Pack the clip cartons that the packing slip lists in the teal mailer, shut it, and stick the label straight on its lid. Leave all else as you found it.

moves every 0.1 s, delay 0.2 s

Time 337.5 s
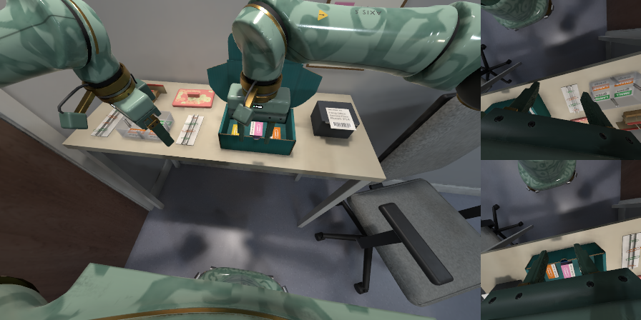C556 R508574318500600500401500514047e577520296 L448572322509599513421499561080e377531287

R541489526488527517500 L516490537521527513500
R542489527487529518497 L517489539523529513500
R540488526487529518500 L515489538523530512500
R541487527487529518496 L515488538524530513497
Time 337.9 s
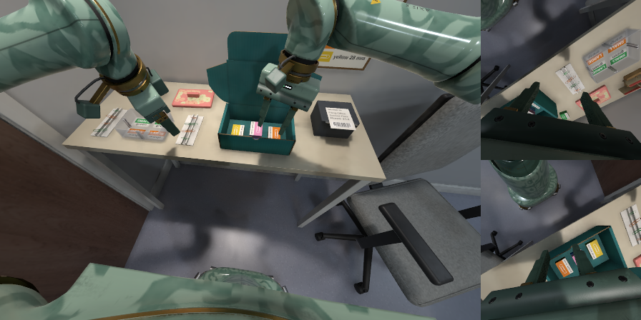C556 R525569329471595488418482555041e593527290 L454568338503591542456464582080e384532294

R541487528488528517500 L512491534523528515500
R541486529488529518500 L507494530522528517493
R541486530488529518500 L502496522521526520500
R541487530487529517494 L499497515520524524493
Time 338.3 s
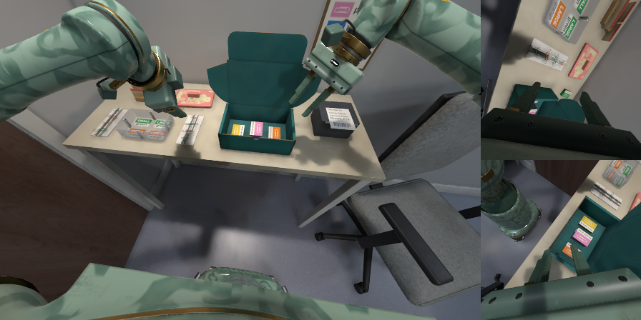C556 R541564340445583489450478584037e605534283 L458565351506577564496436577070e387539297

R541487530487529517500 L498499512520523526500
R541486531488529518500 L498500511520523526492
R529492533489527517500 L497499510519522525500
R515499536489526516500 L497500509519522526493
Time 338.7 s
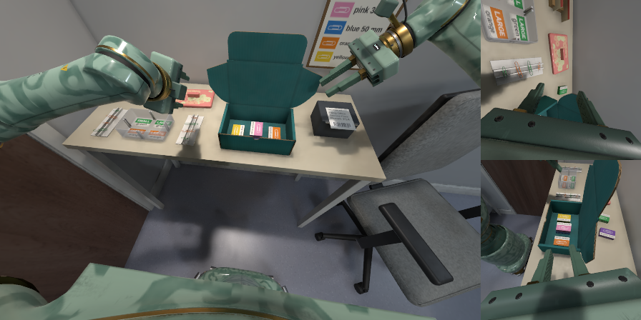C556 R559559353424564504495488599031e609538280 L458564357506557582545425549055e385545294

R504502526492517510500 L497500510519522526500
L497500509519523526493
R498499501 L498499507520523526500e483495481
R498499499501500500500 L499499506520523525493
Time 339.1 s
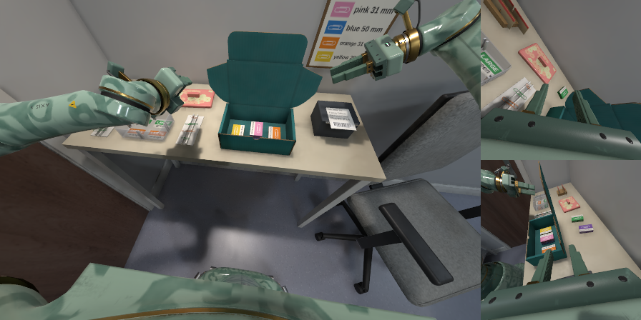C556 R564559363417553518521501598031e606541282 L457564361517537591582443508041e379546288

L500499507519523526500
L500500506519522526496
L501499506516523521500
L503499507511525517500
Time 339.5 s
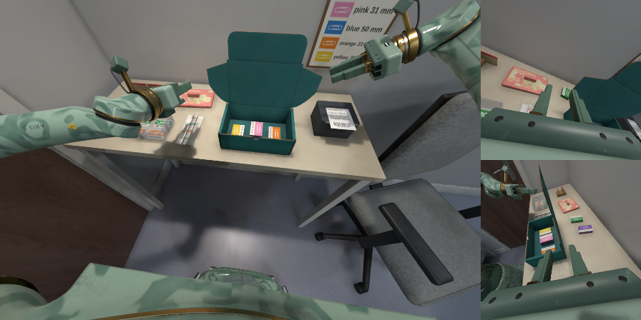C556 R563559363417553518521500598031e606541282 L457565364536521591593481467030e374544281

L505498506504525511500
L507496504499523506500
L509493503497522503500
L509492504496520503500
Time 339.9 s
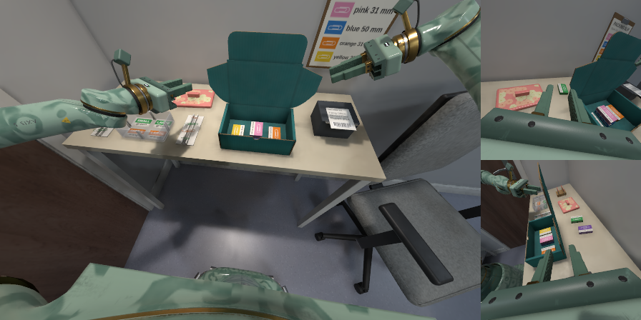C556 R563559363417553518521500598031e606541282 L459564367562523575577501436030e372538279

L506491504497519504500
L505492504497518505500
L506492504497521507500e524466521
L507491506496526510500e528477525
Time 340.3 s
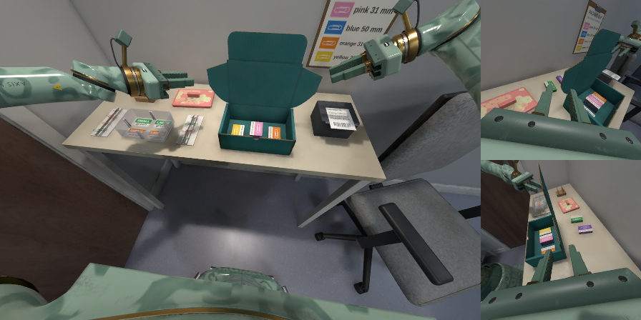C556 R563559363417553518521500598031e606541282 L462561369579530553555501417030e377520285

Re500502500 L508491506496528511500e532490529
L509492507496528511500e537501532
L513498509496526511500e546509537
L518505513496523510500e558515540
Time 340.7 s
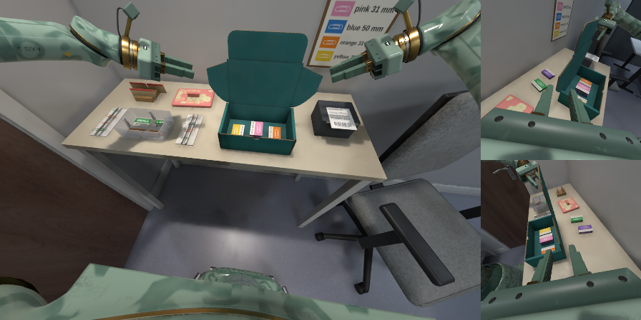C556 R563558363417553518521500598031e606541282 L465557372588545518518503402030e391515297

L515504509498515505500
L507501503
L499498499500500500500
hold
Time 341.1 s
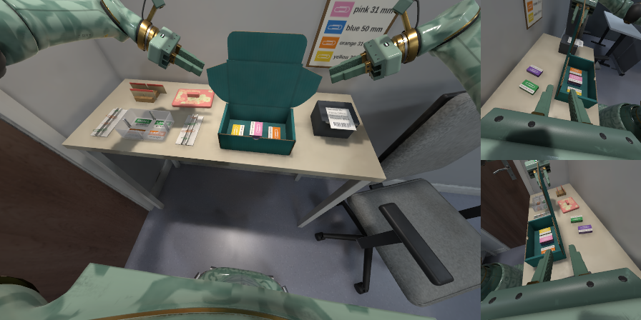C556 R563559363417553518521500598031e606542282 L470559376585553496495500400030e408519308

hold
hold
hold
R500498499
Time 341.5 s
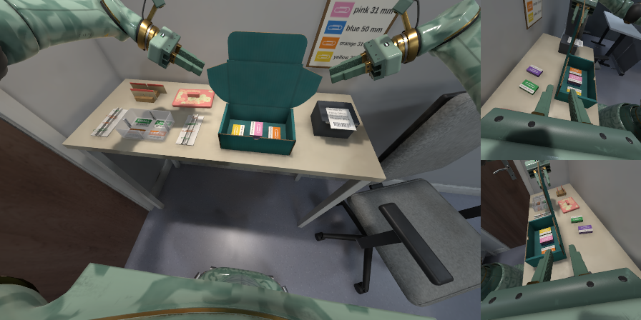C556 R563559363417553518521500598031e606542282 L470559376585553496496500400030e408519308

R500498499 L500498499
hold
hold
hold
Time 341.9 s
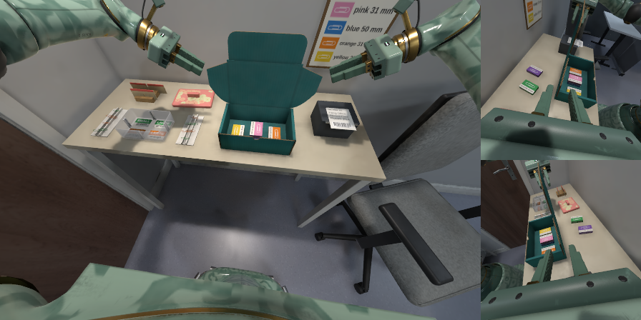C556 R563558363417553518521500598031e606541282 L470558376585553496496500400030e408519308

R489506500 L509506498
R479513502500501500494 L517513498500501500495
R476515503 L521516498
R478513504500500500489 L521514499500500500489
R482510502 L518510498
